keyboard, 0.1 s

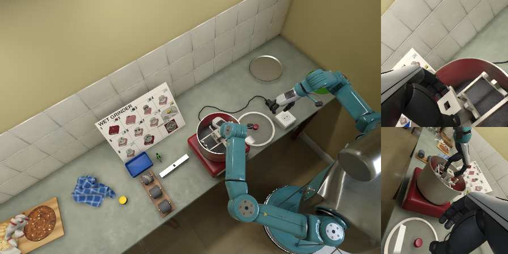R 361 1015 579, 0 100 0, -100 0 -9, 36, tips 15 22 124, 21 73 126, 4 72 126. L 71 1047 490, -1 100 0, 58 0 -81, 37, tips 15 -20 124, 22 -72 126, 4 -73 125. Base. Camera 1289, -6 89 44, 100 7 0

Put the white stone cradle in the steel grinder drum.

L> x14
